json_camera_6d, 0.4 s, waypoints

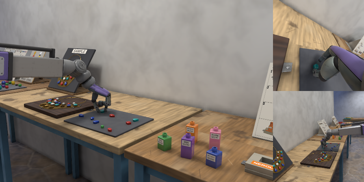R -162 88 1218, 0 98 20, 97 -5 26, 5, tips 15 30 122, 16 63 122, 6 36 87, -9 32 78, -18 32 70. Base. Camera 363, 0 -98 -21
{"arm": {"position": [-0.162, 0.088, 1.218], "rotation": [-0.261, -0.199, 0.945, 0.965, -0.050, 0.256], "gripper": 0.005, "thumb": [0.015, 0.030, 0.122], "index": [0.016, 0.063, 0.122], "middle": [0.006, 0.036, 0.087], "ring": [-0.009, 0.032, 0.078], "little": [-0.018, 0.032, 0.070]}, "base": [0.000, 0.000, 0.000]}

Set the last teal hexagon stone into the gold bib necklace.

{"arm": {"position": [-0.162, 0.089, 1.219], "rotation": [-0.261, -0.198, 0.945, 0.965, -0.052, 0.255], "gripper": 0.000, "thumb": [0.015, 0.037, 0.122], "index": [0.015, 0.062, 0.122], "middle": [0.006, 0.036, 0.086], "ring": [-0.008, 0.031, 0.078], "little": [-0.018, 0.032, 0.070]}, "base": [0.000, 0.000, 0.000]}
